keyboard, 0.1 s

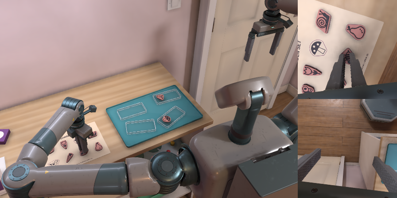R 498 756 1103, 0 100 0, -93 0 -36, 128. L -295 1047 801, 0 100 0, 79 0 -62, 13. Base. Camera 1073, 0 68 73, 100 0 0

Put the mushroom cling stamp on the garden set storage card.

L> d9 r12 w4 q1 z26
